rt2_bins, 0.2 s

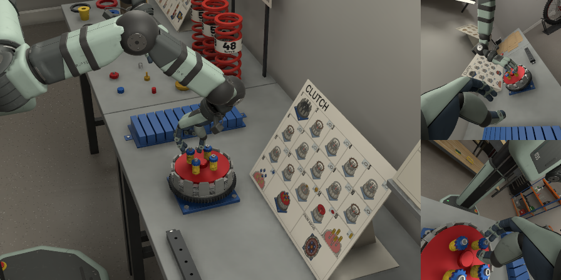R 474 -218 128, 1 0 -100, -77 64 0, 28, tips 12 19 104, 20 60 105, 5 60 105, -9 34 55. L 458 30 253, -5 -26 -97, -51 84 -20, 29, tips 13 -18 105, 20 -60 105, 5 -60 106, -8 -34 55. Base. Camera 95 -1469 1054, 27 78 -57, 94 -33 -1

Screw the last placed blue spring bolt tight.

0 128 128 126 128 128 217 168 128 128 128 128 128 128 128 128 128 128 128 128 128 128 128 128 128 128 163 128 128 128 128 128 128 128 128 128 128 128 128 128 128 128
